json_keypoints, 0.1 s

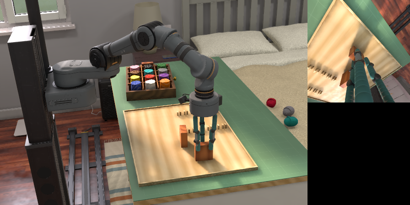R 517 -406 75, 0 1 -100, -9 -100 -1, 37. Base. Camera 158 -1614 861, 14 89 -44, 98 -18 -5
{"arm": {"points": [516.9, -407.4, 194.6, 519.3, -377.7, 74.9, 514.0, -434.6, 74.3]}, "base": [0.0, 0.0, 0.000]}

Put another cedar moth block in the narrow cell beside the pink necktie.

{"arm": {"points": [516.9, -407.4, 207.6, 519.0, -381.1, 87.9, 514.3, -431.2, 87.3]}}
